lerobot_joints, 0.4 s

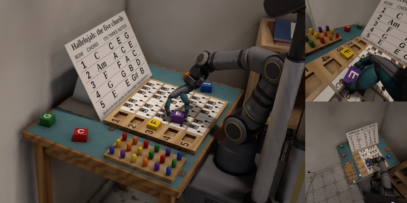R joints 20 -26 -9 142 33 59 -44, 295 -11 49, -25 37 -90, 96 16 -20, 39, tips 12 10 105, 20 61 105, 5 63 106. Torso joints 349. Base. Camera -124 1269 918, 32 -79 -52, -91 -41 7
{"j1.pos": 20.1, "j2.pos": -26.0, "j3.pos": -9.1, "j4.pos": 142.1, "j5.pos": 33.0, "j6.pos": 58.7, "j7.pos": -44.3, "grip.pos": 49, "thumb_x.pos": 12.4, "thumb_y.pos": 10.2, "thumb_z.pos": 104.6, "index_x.pos": 20.1, "index_y.pos": 61.3, "index_z.pos": 105.1, "middle_x.pos": 5.0, "middle_y.pos": 62.7, "middle_z.pos": 105.7, "t1.pos": 349.5, "forward.pos": 0.0, "left.pos": 0.0, "turn_left.pos": 0.0}

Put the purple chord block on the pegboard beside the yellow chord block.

{"j1.pos": 20.0, "j2.pos": -25.6, "j3.pos": -9.3, "j4.pos": 142.6, "j5.pos": 33.3, "j6.pos": 57.9, "j7.pos": -45.1, "grip.pos": 30, "thumb_x.pos": 14.4, "thumb_y.pos": 37.2, "thumb_z.pos": 99.2, "index_x.pos": 18.9, "index_y.pos": 50.3, "index_z.pos": 103.0, "middle_x.pos": 4.8, "middle_y.pos": 49.7, "middle_z.pos": 101.7, "t1.pos": 349.5, "forward.pos": 0.2, "left.pos": 0.0, "turn_left.pos": 0.0}
